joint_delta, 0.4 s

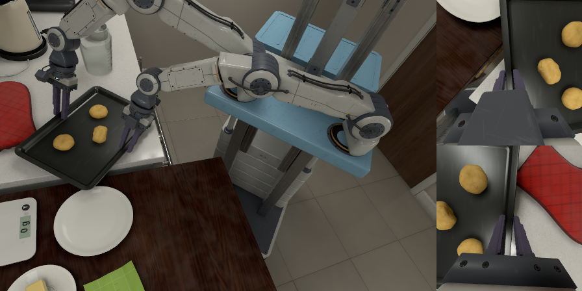R joints 66 58 78 30 40 90, 574 -664 46, 34 1 -94, 2 -100 0, 19. L joints -70 75 41 159 -51 -94, 566 -417 42, 34 -14 -93, 4 -99 16, 18. Torso joints 824. Camera 1000 -50 787, -63 -12 -77, -42 89 20

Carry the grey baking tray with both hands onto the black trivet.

R499504504502494496482 L498507490499503499483
